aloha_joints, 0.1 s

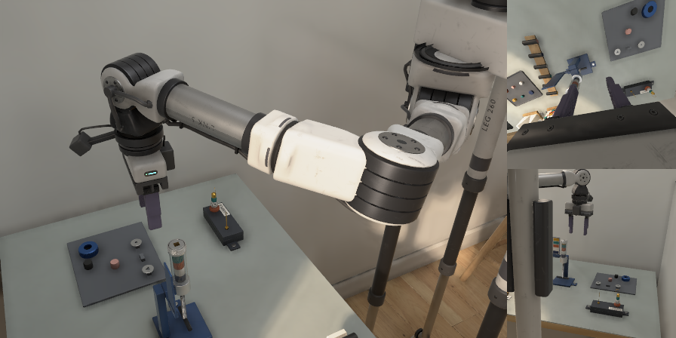R joints -38 100 82 96 79 96 -55, 751 -105 244, 0 -1 -100, -8 -100 1, 53. Torso joints 620. Base. Camera 892 516 724, -39 -74 -55, -88 47 0
[-0.657, 1.748, 1.431, 1.679, 1.380, 1.681, -0.967, 0.48, 0.620, 0.000, 0.000, 0.000]

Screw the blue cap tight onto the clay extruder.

[-0.516, 1.732, 1.493, 1.572, 1.411, 1.641, -1.103, 0.48, 0.620, 0.000, 0.000, 0.000]
